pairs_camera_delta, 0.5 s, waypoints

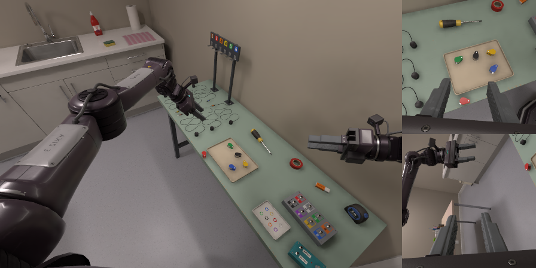R 327 24 530, -87 -7 49, 41 47 78, 32. L 2 -89 797, 64 45 62, 13 73 -67, 48. Camera 835, 0 -68 -73

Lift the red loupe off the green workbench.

R: position x=+0 y=+90 z=+97 | L: position x=+1 y=+91 z=+97 rotation rx=+0.0 ry=+0.0 rz=+0.1
